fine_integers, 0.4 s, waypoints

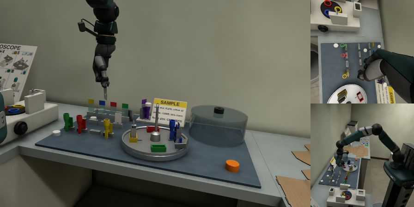R 552 -189 168, -55 -24 -80, 73 32 -60, 0, tips 16 46 119, 20 42 64, 5 41 112. Base. Camera -186 -270 313, 96 -12 -26, -10 -99 7
55225,-18862,16782,-14783,-22482,7515,0,1605,4623,11868,2049,4221,6369,501,4105,11236,0,0,0

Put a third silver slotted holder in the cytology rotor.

50827,-22420,16782,-19389,-17345,5800,62,655,5150,11543,2050,4212,6367,508,3885,11145,-8,0,1
